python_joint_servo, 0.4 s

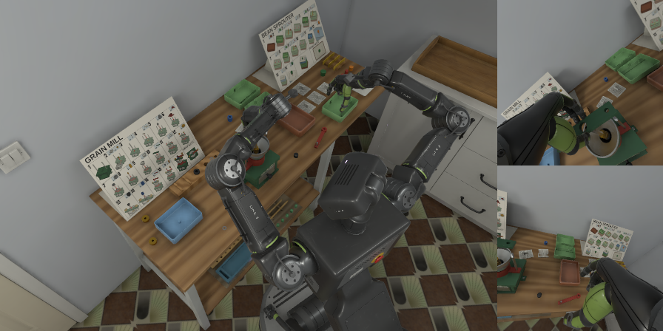R joints 144 71 -108 109 -82 81 -127, 438 -311 320, 4 25 -97, 98 -18 -1, 53, tips 15 0 125, 15 92 125, 7 44 74, -10 40 66, -21 39 60. L joints 126 7 -105 81 90 -83 85, 528 -21 264, 0 0 -100, -97 -24 0, 23, tips 15 -27 124, 24 -65 125, 6 -64 125, -10 -42 56, -22 -41 51. Torso joints 337. Base. Camera -218 490 1287, 49 -31 -81, -55 -83 -1
right.servo_j([2.511, 1.239, -1.891, 1.900, -1.434, 1.421, -2.209])
right.gripper.move(0.053)
right.move_thumb(0.015, 0.000, 0.125)
right.move_index(0.015, 0.092, 0.125)
right.move_middle(0.007, 0.044, 0.074)
right.move_ring(-0.010, 0.040, 0.066)
right.move_little(-0.021, 0.039, 0.060)
left.servo_j([2.202, 0.118, -1.831, 1.416, 1.571, -1.455, 1.492])
left.gripper.move(0.023)
left.move_thumb(0.015, -0.027, 0.124)
left.move_index(0.024, -0.065, 0.125)
left.move_middle(0.006, -0.064, 0.125)
left.move_ring(-0.010, -0.042, 0.056)
left.move_little(-0.022, -0.041, 0.051)
torso.move(0.337)
base.move(0.000, 0.000, 0.000)

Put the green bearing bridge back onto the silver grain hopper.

right.move_thumb(0.015, 0.000, 0.124)
right.move_middle(0.007, 0.044, 0.075)
left.servo_j([2.180, 0.151, -1.831, 1.469, 1.543, -1.411, 1.518])
left.gripper.move(0.008)
left.move_thumb(0.017, -0.047, 0.118)
left.move_index(0.023, -0.057, 0.122)
left.move_middle(0.005, -0.055, 0.121)
left.move_little(-0.021, -0.041, 0.052)
